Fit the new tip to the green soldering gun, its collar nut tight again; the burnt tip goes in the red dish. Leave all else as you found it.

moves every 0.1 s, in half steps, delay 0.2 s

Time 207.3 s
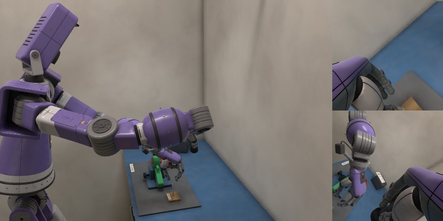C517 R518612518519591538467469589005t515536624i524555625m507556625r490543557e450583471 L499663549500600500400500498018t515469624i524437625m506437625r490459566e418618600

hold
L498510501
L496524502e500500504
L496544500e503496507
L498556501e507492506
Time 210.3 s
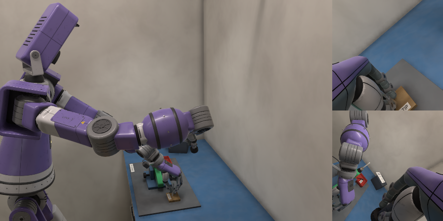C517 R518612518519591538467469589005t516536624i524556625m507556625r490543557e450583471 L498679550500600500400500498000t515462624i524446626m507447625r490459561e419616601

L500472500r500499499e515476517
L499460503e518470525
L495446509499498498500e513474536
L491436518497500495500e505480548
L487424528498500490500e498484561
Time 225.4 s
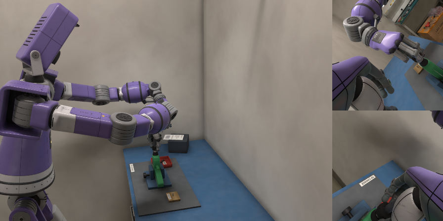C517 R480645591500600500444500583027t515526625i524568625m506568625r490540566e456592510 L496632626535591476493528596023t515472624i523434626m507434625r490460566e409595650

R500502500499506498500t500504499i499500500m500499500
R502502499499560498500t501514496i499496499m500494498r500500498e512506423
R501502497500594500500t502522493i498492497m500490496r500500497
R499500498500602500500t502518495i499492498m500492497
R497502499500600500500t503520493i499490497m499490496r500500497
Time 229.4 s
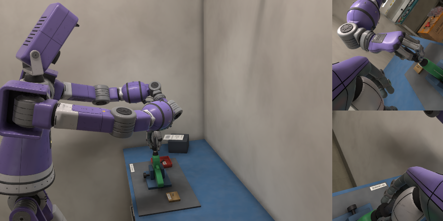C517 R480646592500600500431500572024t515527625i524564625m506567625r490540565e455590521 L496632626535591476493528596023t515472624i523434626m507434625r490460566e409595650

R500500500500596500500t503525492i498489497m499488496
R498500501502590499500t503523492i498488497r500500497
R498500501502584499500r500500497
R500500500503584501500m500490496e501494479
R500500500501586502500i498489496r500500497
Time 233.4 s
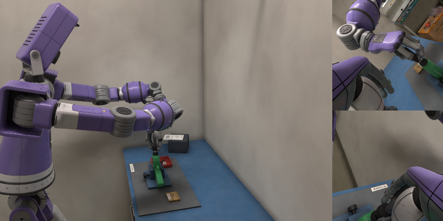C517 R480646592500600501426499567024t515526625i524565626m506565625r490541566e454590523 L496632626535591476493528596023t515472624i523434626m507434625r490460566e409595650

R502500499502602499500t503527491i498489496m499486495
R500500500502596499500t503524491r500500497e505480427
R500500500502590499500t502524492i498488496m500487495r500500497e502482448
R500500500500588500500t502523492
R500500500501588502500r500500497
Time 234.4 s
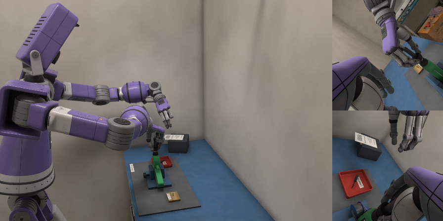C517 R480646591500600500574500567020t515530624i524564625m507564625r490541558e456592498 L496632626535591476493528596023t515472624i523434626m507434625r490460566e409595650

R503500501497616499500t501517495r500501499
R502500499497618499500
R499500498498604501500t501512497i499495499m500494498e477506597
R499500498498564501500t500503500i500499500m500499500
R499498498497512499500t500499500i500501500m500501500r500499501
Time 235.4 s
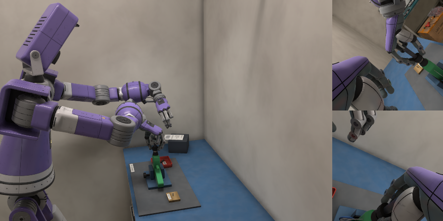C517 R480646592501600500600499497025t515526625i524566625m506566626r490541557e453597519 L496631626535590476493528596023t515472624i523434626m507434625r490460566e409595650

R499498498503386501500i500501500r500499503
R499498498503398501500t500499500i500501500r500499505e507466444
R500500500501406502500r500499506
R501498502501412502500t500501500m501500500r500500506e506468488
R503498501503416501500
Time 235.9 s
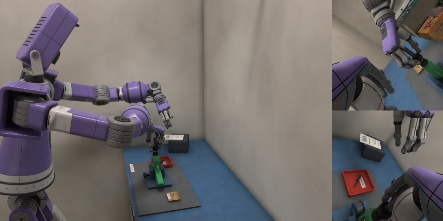C517 R480646591500600499557500582031t515523624i524569625m506570626r490540560e456590498 L496632626535591476493528596023t515472624i523434626m507434625r490460566e409595650

R503498501502418499500
R501500502502418499500r500500501
R501498502501412502500
R501498502501406502500t500503500i500496500m500496500r500500501
R500500500500398500500t500504500i500495500m500494500
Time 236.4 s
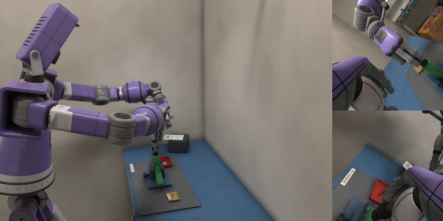C517 R480646591501600500485501599031t515524624i524570625m507569626r490540565e457588500 L496632626535591476493528596023t515472624i523434626m507434625r490460566e409595650

R500500500500402500500t500504500i500495500
R498498501500436500500t500504500i500499500m500499500
R498500501499484498500t500504500i500501500
R501500497499542498500t500506498i499497499m500496498r500500499
R501500497500586500500t501515496i499491498m499491497r500500497e515508396
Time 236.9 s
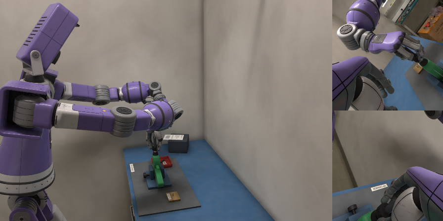C517 R480646592500600501424499565024t515527624i524566626m507565626r490540566e455589523 L496632626535591476493528596023t515472624i523434626m507434625r490460566e409595650

R499500498500600500500t503524492i498487496m499487495
R499500498500598500500t503523492i498487496m499487495r500500497
R500500500500592500500t504523492i498487496m500486495r500500497
R500500500503588501500i498487496
R499500498503584501500r500500497
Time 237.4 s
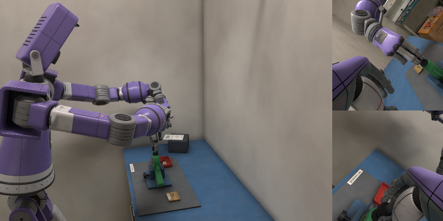C517 R480646591500600499488501599019t514530624i524564625m506564625r490541563e457590503 L496632626535590476493528596023t515472624i523434626m507434625r490460566e409595650

R497500499502584499500t503521493i498488497m499488495r500500497
R497502499500586500500t503519494i498489497m499489495
R498500501502590499500t502517495i499490497m499490496r500501497
R498500501502602499500t502515495i499491497m500491496
R500500500499610498500t502514496
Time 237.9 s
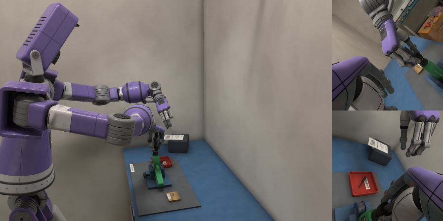C517 R480646591499600500560501580019t515530624i524564626m506563625r490541559e457587497 L496632626535591476493528596023t515472624i523434626m507434625r490460566e409595650

R501500502499616498500t502513496i498492498m500492497r500501499
R501500502499616498500e485524600
R500500500500618500500t502516496m499492497r500501499
R500500500497608499500t503517495
R498500501497564499500
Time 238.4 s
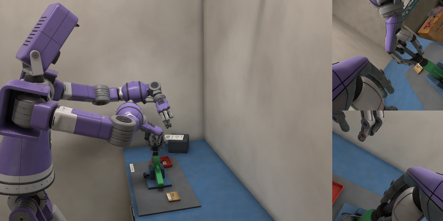C517 R480646591500600501600500492020t514528624i524563625m507563625r490542556e455595514 L496632626535591476493528596023t515472624i523434626m507434625r490460566e409595650

hold
Rt503516496
hold
Rt502511497i499495498m500495498
R500500500500502500500t500503499i500498499m500498499
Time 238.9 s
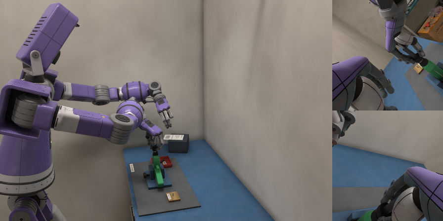C517 R480646591500600501589500455020t515528624i524564626m506563625r490543556e451598527 L496631626535591476493528596023t515472624i523434626m507434625r490460566e409595650

R500500500500492500500t500499500i500501500m500501500
R500500500500452500500t500499500i500501500m500501500e517486457
R500500500500410500500t500498500i500502500m500502500
R500498500500390500500t500498500i500502500m500502500
R500500500500386500500t499496500i500504500m500504500e519476400
R500500500500384500500t500497500m500504500r500500501
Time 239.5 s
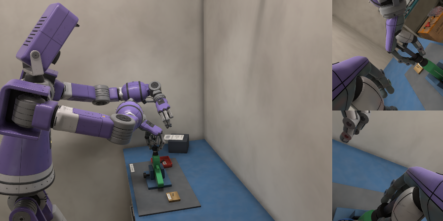C517 R480646592500600500599500486024t515526624i524566626m506565626r490543556e454596519 L496631626535590476493528596023t515472624i523434626m507434625r490460566e409595650

R499500498501386502500t500499500i500503500r500499504
R499498498501398502500r500499505e504468443
R502498499503406501500r500499505e507458468
R504498500503412501500r500499505
R504500500503418501500r500499505
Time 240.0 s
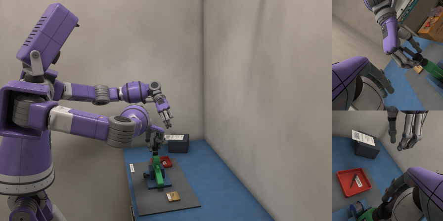C517 R479647591500600499565501576031t515523624i524570626m506570626r490542559e456589498 L496632626535591476493528596023t515472624i523434626m507434625r490460566e409595650

R503498501501420502500r500499504
R503498501500418500500
R503498501500414500500e493538550
R501500502502408499500t500503500i500496500m500496500
R498502501500400500500t500505500i500494500m500495500
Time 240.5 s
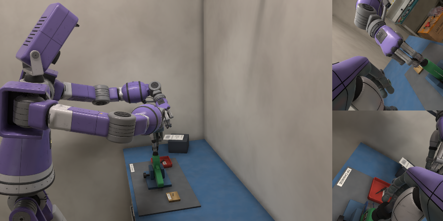C517 R480646591500600499494501600031t515524624i524570626m506570626r490540566e457587500 L496632626535591476493528596023t515472624i523434626m507434625r490460566e409595650

R498500501500398500500m500495500
R499498503500434500500t500504500i500495500m500496500
R498500501498480501500i500497499m500497499
R501502497497538499500t500513496i499494498m500494497r500500498
R501502497497582499500t501523492i498490496m500491495r500500497
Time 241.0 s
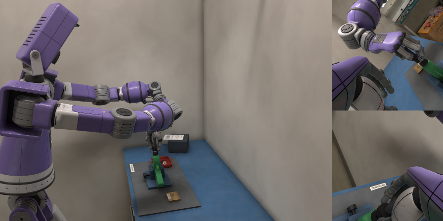C517 R480646592500600501425499566023t516527625i524565626m506565626r490540566e455590522 L496632626535591476493528596023t515472624i523434626m507434625r490460566e409595650

R501500497500600500500t502524492i498490497m500490496
R502500499502600499500t503524492i498488496m500488495r500500497e507492406
R500500500502598499500t504523492i498487496m499487495r500500497
R500500500502590499500e501486451
R500500500500588500500t504522492i498488496r500500497
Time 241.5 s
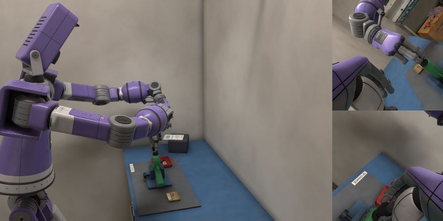C517 R480646591500600499479501598019t514530624i524564625m506564625r490540563e456592503 L496632626535591476493528596023t515472624i523434626m507434625r490460566e409595650

R500500500500588500500
R500500500502588499500t504520494i498489497m500489496r500501497
R500500500502594499500t503519494m500490496
R500500500502604499500i498490497
R500500500500614500500t502517495r500501499
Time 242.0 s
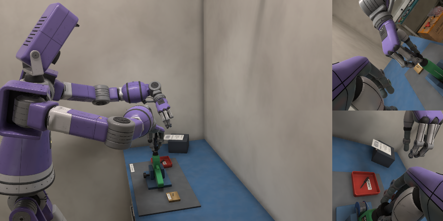C517 R480646591500600500556500583019t515530624i524563625m505564625r490541558e456591497 L496632626535591476493528596023t515472624i523434626m507434625r490460566e409595650

R500500500500614500500i498490497m501491497e490524591
R502500499497616499500t502516495i498491497m501492497
R502500499497616499500r499501499
R500500500498600501500t501510497i499495498m500495498r500501499e476504595
R500500500498560501500t500502500i500499500m499499500r500499500
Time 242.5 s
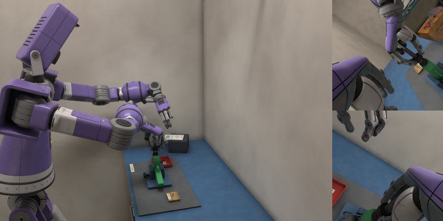C517 R480646592500600501600500499020t515528624i524563625m506563625r490542557e453598515 L496632626535591476493528596023t515472624i523434626m507434625r490460566e409595650

R500498500497502499500t501500500i500501500m499501500r501499501
R499498498497444499500t501499500i500502500m499502500
R499500498500404500500t501499500i500503500m500502500e527482412
R499502498500386500500t500498500i500503500m500503500
R499500498500384500500t499497499i500504500m500504499
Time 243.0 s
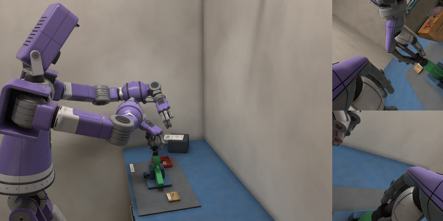C517 R480646592501600500595500470023t515526625i524564625m506565626r491542557e452598523 L496632626535591476493528596023t515472624i523434626m507434625r490460566e409595650

R499500498498382501500m500503500e512472408
R498500501501388502500t500499500m500502500r500499503
R498500501501400502500i500501500r499499505e507466448
R499500498501406502500m501501500r499499506e508460470
R502498499501412502500r500499506
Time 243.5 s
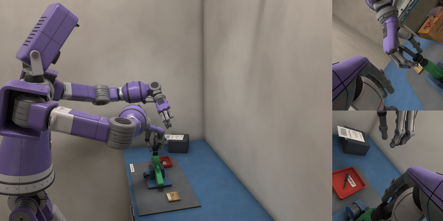C517 R480646592500600499575500566031t515523624i524569625m506569625r491542557e456592500 L496631626535590476493528596023t515472624i523434626m507434625r490460566e409595650

R504498500503418501500
R503500501503420501500r500500503
R503498501501416502500
R501498502500412500500
R499498503502406499500t500505500i500496500m500495500
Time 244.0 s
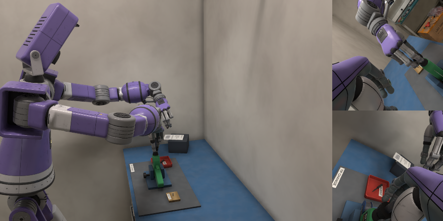C517 R480647591501600500507500600031t515523624i524569625m507570625r490540565e457587498 L496632626535591476493528596023t515472624i523434626m507434625r490460566e409595650

R501502502500398500500
R501500502500402500500t500505500i500496500m500495500
R498498501500442500500t500504500i500496500m500499500
R499500498497492499500t500507498i499498499m500497498r500500499
R501500497497548499500t500517495i499494498m499493497r500500497
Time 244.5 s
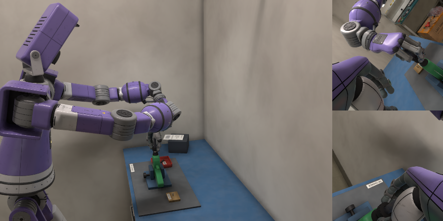C517 R480646592500600501429499571024t516527625i524566625m507566625r490540566e455590520 L496632626535591476493528596023t515472624i523434626m507434625r490460566e409595650

R502500499499588498500t501522493i499491497m499490496e513508392
R500500500502600499500t502516495i499493498m499492497r500500497
R500500500502598499500t502517495i499492498m500491497r500500497
R500500500500592500500t503520493i498490497m500490496
R500500500501588502500t503522492i498489497m500489496r500500497
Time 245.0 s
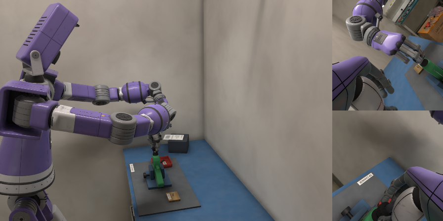C517 R480647591501600500465501594020t515530624i524565625m506565625r490540563e456591506 L496631626535591476493528596023t515472624i523434626m507434625r490460566e409595650

R500500500503582501500r500501497
R498500501503584501500
R498500501500586500500r500501497
R501500502500594500500
R501500502500602500500
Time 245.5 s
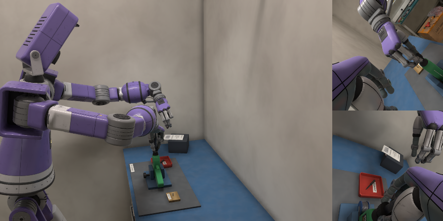C517 R480647591500600500540500591019t515530624i524565625m506564625r490541558e457587496 L496632626535591476493528596023t515472624i523434626m507434625r490460566e409595650

R501500502500612500500r500501499
R503500501500616500500e491524588
R503500501500616500500
R502500499497616499500
R500500500497604499500e472516600
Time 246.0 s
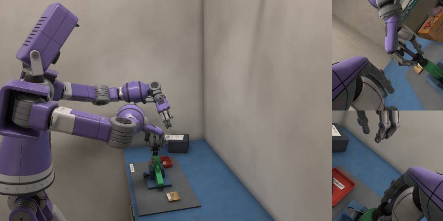C517 R480647592500600501598500521020t515529624i524564625m506564625r490542556e455594510 L496632626535591476493528596023t515472624i523434626m507434625r490460566e409595650

R500500500498560501500
R499498498498524501500t504522493i498491497m500491496r500501500
hold
hold
hold
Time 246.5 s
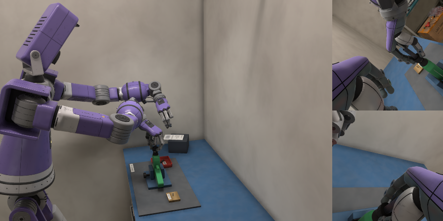C517 R480647592501600501589500455020t515529624i524564625m506564625r490543556e451598527 L496632626535591476493528596023t515472624i523434626m507434625r490460566e409595650

hold
R502498499
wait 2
Rt502515496i499494498m500494498
R502498499500494500500t500504499i500498499m500499499
R502498499500456500500t500499500i500501500m500501500
R502498499500412500500t500499500i500502500m500502500
